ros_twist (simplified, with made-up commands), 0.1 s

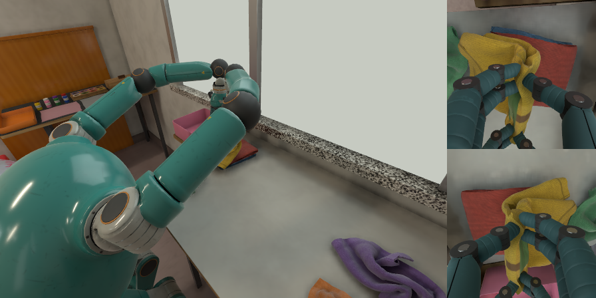R 593 -24 140, -6 3 -100, -98 18 6, 0, tips 0 -10 143, 12 5 146, -12 5 146. L 620 78 139, -6 1 -100, 98 -17 -6, 0, tips 0 9 143, 12 -8 145, -12 -8 145. Base. Camera 56 -584 598, 54 63 -56, 72 -68 -8

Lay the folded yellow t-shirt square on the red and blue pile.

right_twist: {linear: {x: 0.022, y: -0.001, z: -0.035}, angular: {x: -0.01, y: -0.09, z: 0.00}}
right_gripper: {position: 0.000}
right_thumb: {thumb_x: 0.000, thumb_y: 0.000, thumb_z: 0.000}
right_index: {index_x: 0.000, index_y: 0.000, index_z: 0.000}
right_middle: {middle_x: 0.000, middle_y: 0.000, middle_z: 0.000}
left_twist: {linear: {x: 0.016, y: -0.006, z: -0.030}, angular: {x: -0.02, y: -0.07, z: 0.00}}
left_gripper: {position: 0.000}
left_thumb: {thumb_x: 0.000, thumb_y: 0.000, thumb_z: 0.000}
left_index: {index_x: 0.000, index_y: 0.000, index_z: 0.000}
left_middle: {middle_x: 0.000, middle_y: 0.000, middle_z: 0.000}
cmd_vel: {linear: {x: 0.000, y: 0.000}, angular: {z: 0.00}}
